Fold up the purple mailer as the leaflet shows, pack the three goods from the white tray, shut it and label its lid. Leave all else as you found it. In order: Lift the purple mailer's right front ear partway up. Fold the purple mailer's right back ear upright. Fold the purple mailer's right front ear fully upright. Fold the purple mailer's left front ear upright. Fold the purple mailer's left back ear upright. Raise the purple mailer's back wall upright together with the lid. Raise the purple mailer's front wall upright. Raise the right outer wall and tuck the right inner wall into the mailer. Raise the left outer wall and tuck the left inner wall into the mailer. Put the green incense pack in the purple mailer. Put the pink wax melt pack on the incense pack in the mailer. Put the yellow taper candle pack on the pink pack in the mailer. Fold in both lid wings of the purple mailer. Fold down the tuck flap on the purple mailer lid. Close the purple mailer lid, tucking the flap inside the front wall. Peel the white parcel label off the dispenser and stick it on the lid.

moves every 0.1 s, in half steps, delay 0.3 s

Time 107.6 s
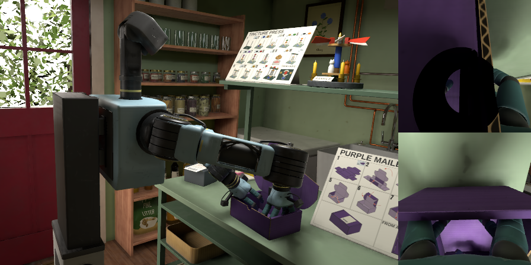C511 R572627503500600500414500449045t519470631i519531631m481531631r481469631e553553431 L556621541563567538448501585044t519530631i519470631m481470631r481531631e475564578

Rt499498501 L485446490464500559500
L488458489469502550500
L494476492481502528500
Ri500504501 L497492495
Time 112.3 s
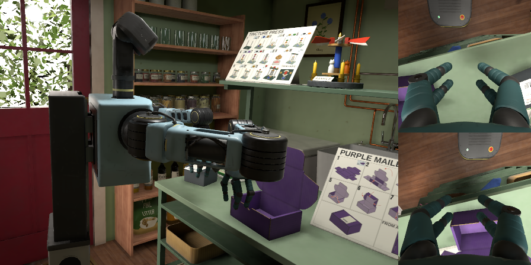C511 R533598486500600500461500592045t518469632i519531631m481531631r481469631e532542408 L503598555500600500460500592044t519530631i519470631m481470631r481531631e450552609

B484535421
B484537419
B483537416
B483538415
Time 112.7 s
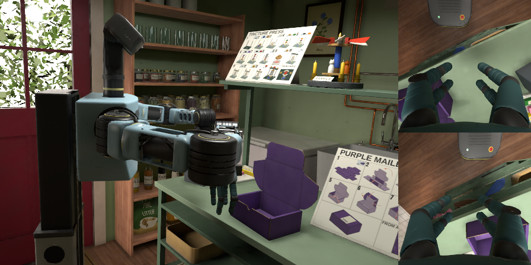C511 R521598475500600500479500598045t518469632i519531631m481531631r481469631e504542399 L506598549500600500479500598044t519530631i519470631m481470631r481531631e465552612

B483538415
B483538416
B483537417
B484536419
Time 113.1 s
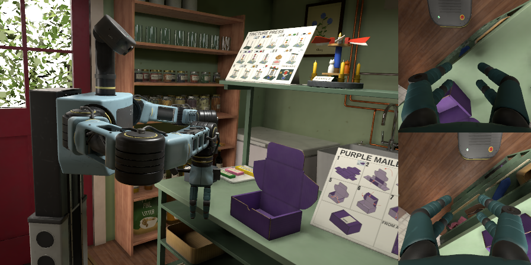C511 R502598465500600500506500600045t518469632i519531631m481531631r481469631e469542396 L507598540500600500506500600044t519530631i519470631m481470631r481531631e483552612

B485534423
B485532427
B486530432
B487528437
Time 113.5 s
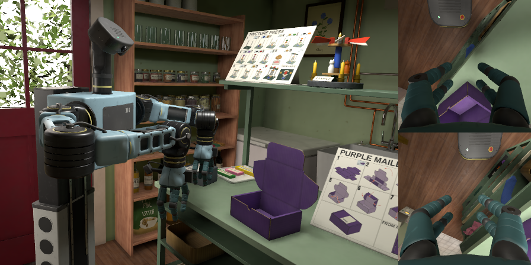C511 R484598461500600500530500595045t518469632i519531631m481531631r481469631e435542402 L507598533500600500530500595044t519530631i519470631m481470631r481531631e501552608

B488525444
B489521451
B491518458
B493515466
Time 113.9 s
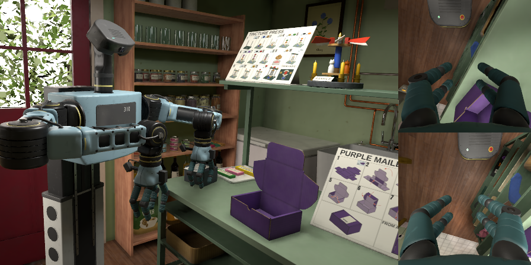C511 R470598461500600500547500588045t518469632i519531631m481531631r481469631e408542413 L505598527500600500547500588044t519530631i519470631m481470631r481531631e514552601

B495511474
B496507483
B498504492
hold
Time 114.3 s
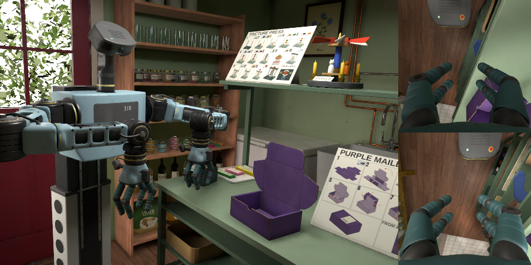C511 R458598462500600500560500580045t518469632i519531631m481531631r481469631e393542423 L503598523500600500559500580044t519530631i519470631m481470631r481531631e522552596

hold
L533496542500468500500t500501500i500498500m500499500r500501500
L568494583500436500500
L596492618500410500500
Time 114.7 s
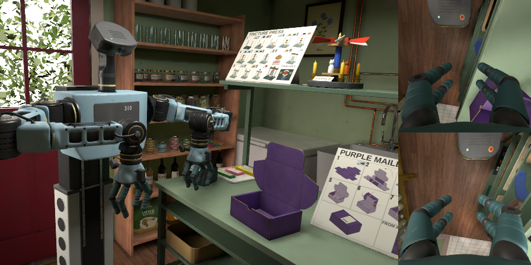C511 R456598463500600500562500578045t518469632i519531631m481531631r481469631e389542425 L502598522500600500562500578044t519530631i519470631m481470631r481531631e524552595

L603492629500402500500
L601492630500400500500
L595492628501400498500
L584496632501400498500
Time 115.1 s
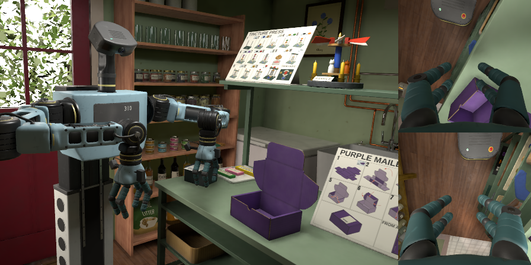C511 R456598463500600500562500578045t518469632i519531631m481531631r481469631e389542425 L512598532500600500537500593046t519531631i519469631m481469631r481531631e521550608

L573498635503400500500
L558502641503402500500
L547504644501402498500
L532508649501402498500e408462569
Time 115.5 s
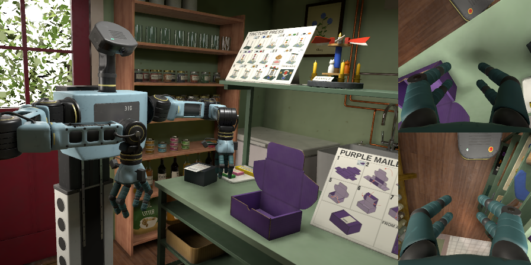C511 R456598463500600500562500578045t518469632i519531631m481531631r481469631e389542425 L528597554500600499479501598046t519531631i519469631m481469631r481531631e511544629

L521512653501402498500e406468559
L505516656501402498500
L495518658500402500500
L490518661502400501500
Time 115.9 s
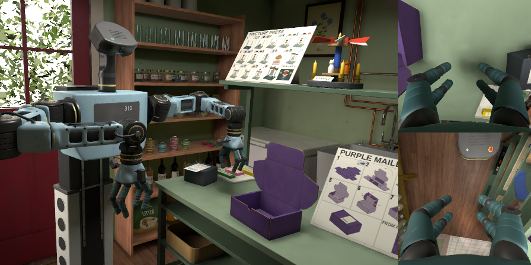C511 R456598463500600500562500578045t518469632i519531631m481531631r481469631e389542425 L538598578500600499429500570046t519531631i519469631m481469631r481531631e496537642

L489518662502400501500
L487520661503402500500
L487522661503402500500e434486512
L487530658503404500500e448494508
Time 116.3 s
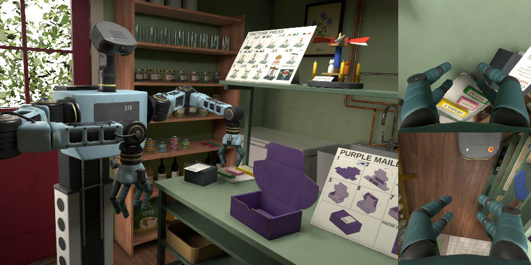C511 R456598463500600500562500578045t518469632i519531631m481531631r481469631e389542425 L539601605500600499402500519046t519531631i519469631m481469631r481531631e479531651

L488542648501410498500e466502505
L489558607501436498500e490506502
L494566559501464498500e510512501
L497552521
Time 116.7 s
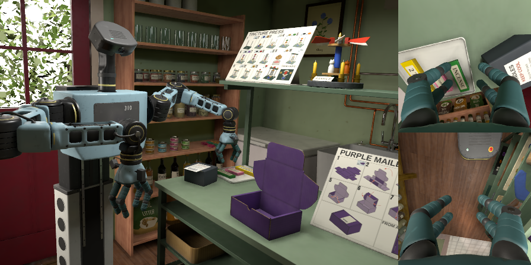C511 R456598463500600500562500578045t518469632i519531631m481531631r481469631e389542425 L537605632500600499408499462046t519531631i519469631m481469631r481531631e467528653

hold
hold
L496500499
hold
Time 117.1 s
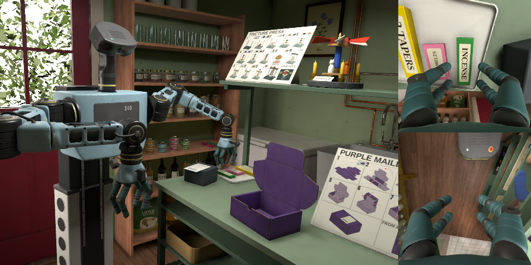C511 R456598463500600500562500578045t518469632i519531631m481531631r481469631e389542425 L536615646500600499423499437046t519531631i519469631m481469631r481531631e466530653

hold
hold
hold
L498498496
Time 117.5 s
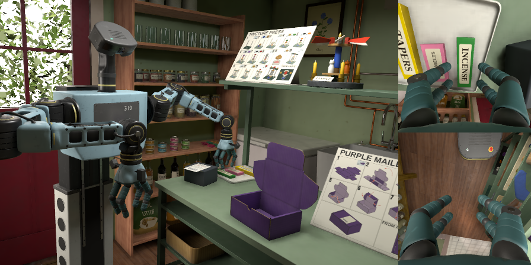C511 R456598463500600500562500578045t518469632i519531631m481531631r481469631e389542425 L536616646500600500423500437046t519531631i519469631m481469631r481531631e466530653

hold
hold
hold
L505506491500502500500
L510516485502504501500
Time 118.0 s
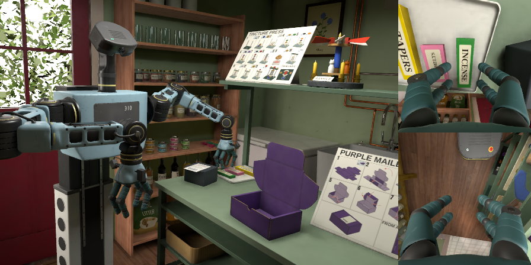C511 R456598463500600500562500578045t518469632i519531631m481531631r481469631e389542425 L536616646500600500422500437046t519531631i519469631m481469631r481531631e466530653

L510524485
L505526491
L500530497
L496532499
L496530499
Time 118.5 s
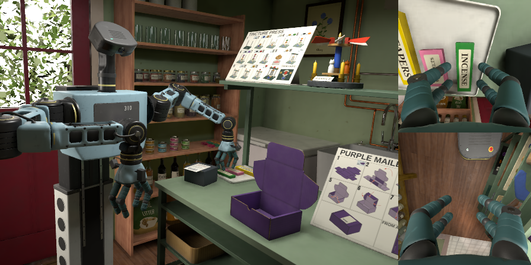C511 R456598463500600500562500578045t518469632i519531631m481531631r481469631e389542425 L538619644500600500421500438046t519531631i519469631m481469631r481531631e469531653

L497522500
L497512500
hold
L497500500
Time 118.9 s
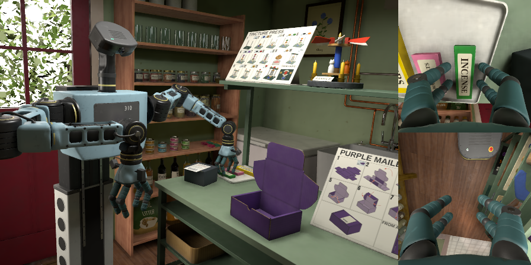C511 R456598463500600500562500578045t518469632i519531631m481531631r481469631e389542425 L538624644500600500421500438046t519531631i519469631m481469631r481531631e472532653

hold
hold
Lt500495500i500504500m500505500r500495500
hold
Lt500495500i500504500r500495500
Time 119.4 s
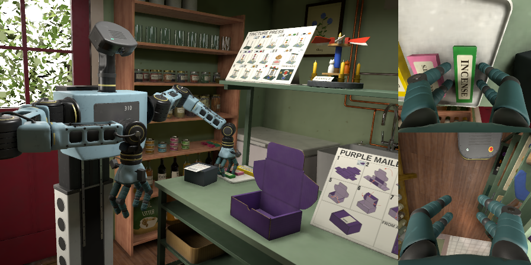C511 R456598463500600500562500578045t518469632i519531631m481531631r481469631e389542425 L538626644500600500421500438046t519531631i519469631m481469631r481531631e472532653

Lt500495500i500504500m500505500r500495500
Lt500495500i500504500m500505500r500495500
Lt500495500i500504500m500505500r500495500
Lt500499500i500501500m500502500r500498500
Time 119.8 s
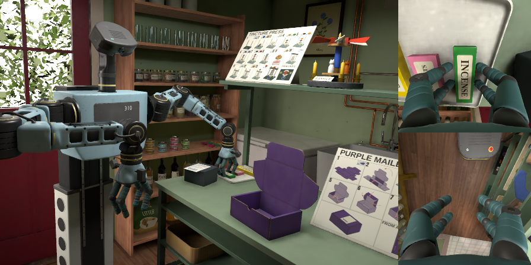C511 R456598463500600500562500578045t518469632i519531631m481531631r481469631e389542425 L538626644500600500421500438038t519526631i519472631m481473631r481527631e472532653

Lt500495498i500509498m500510497r500490497
Lt500489496i500517495m500518494r500482494
Lt500486495i500522493m500523492r500478492
hold
hold
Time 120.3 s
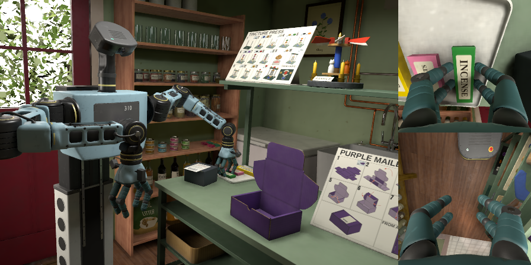C511 R456598463500600500562500578045t518469632i519531631m481531631r481469631e389542425 L538626644500600500421500438034t519524631i519474631m481475631r481525632e472532653

L498486499
L497468497
L498426487
L497392470e465482504
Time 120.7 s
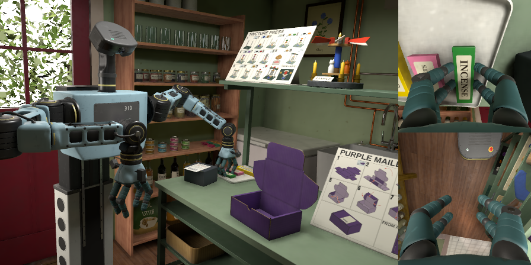C511 R456598463500600500562500578045t518469632i519531631m481531631r481469631e389542425 L538626644500600500421500438030t519522630i519476631m481476631r481523631e472532653

L496390428500502500500
L493414386
L493442353499504502500
L492460339499504502500
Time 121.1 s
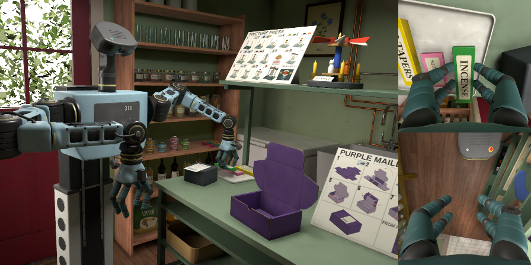C511 R456598463500600500562500578045t518469632i519531631m481531631r481469631e389542425 L538614641500600500421500438030t519522630i519476631m481477631r481523631e469530653

L490466335499504502500
L490468335499504502500e577526482
L490468335498504499500
L491470333498504499500
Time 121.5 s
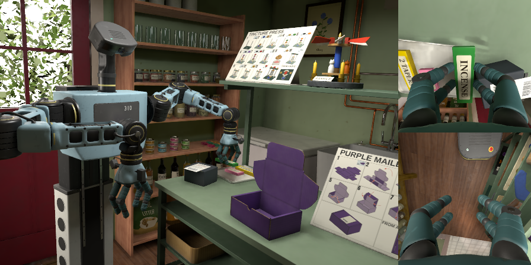C511 R456598463500600500562500578045t518469632i519531631m481531631r481469631e389542425 L537603617500600501420500440030t519522630i519476631m481477631r481523631e471528652

L494472333497504500500
L497476333499504502500
L503478333499504502500
L507484334498504499500
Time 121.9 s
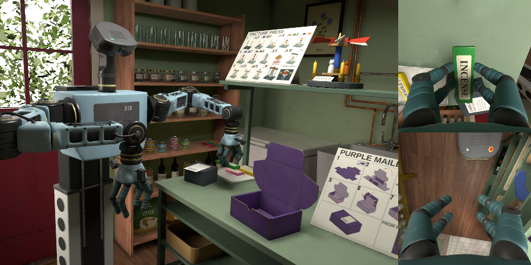C511 R456598463500600499562500578045t518469632i519531631m481531631r481469631e389542425 L536598589500600501419501442030t519522630i519476631m481477631r481523631e485533648

L516488336498504499500
L521494336498504499500e595544363
L528500336498504499500
L535506337498504499500
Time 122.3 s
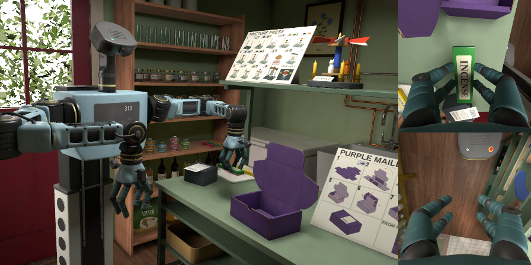C511 R456598463500600499562500578045t518469632i519531631m481531631r481469631e389542425 L537595561499600501418500443030t519522630i519476631m481477631r481523631e506542634

L541512340498504499500
L547516345498504499500
L561526362498504499500
L577534390498504496500
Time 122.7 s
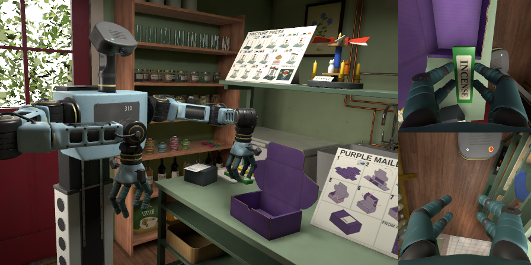C511 R456598463500600499562500578045t518469632i519531631m481531631r481469631e389542425 L542595533499600501416499445030t519522630i519476631m481477631r481523631e521549609

L580538442498504496500
L572536491
L549526516
hold
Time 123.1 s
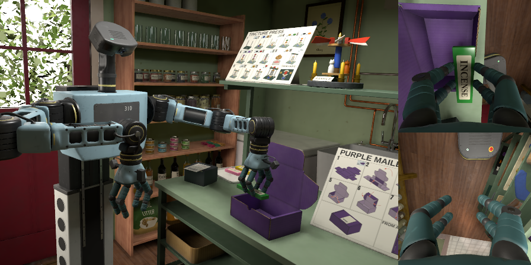C511 R456598463500600500562500578045t518469632i519531631m481531631r481469631e389542425 L553600511498600501415499447030t519522630i519476631m481477631r481523631e524552583

hold
hold
hold
hold
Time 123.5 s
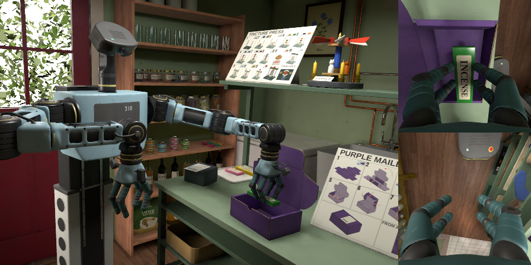C511 R456598463500600500562500578045t518469632i519531631m481531631r481469631e389542425 L561604511499600501415499448030t519522630i519476631m481477631r481523631e524553578

hold
L499498504t500489497
L498498506
hold
hold
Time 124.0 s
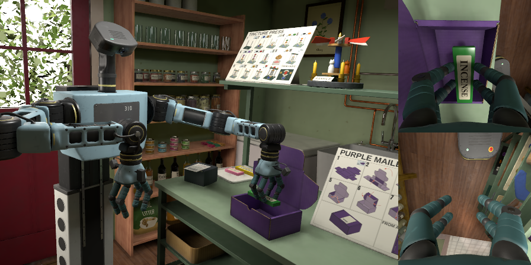C511 R456598463500600500562500578045t518469632i519531631m481531631r481469631e389542425 L561604511499600501415500448030t519522630i519476631m481477631r481523631e524553578

hold
L509510508e500496497
L519526514
L518552513498500499500
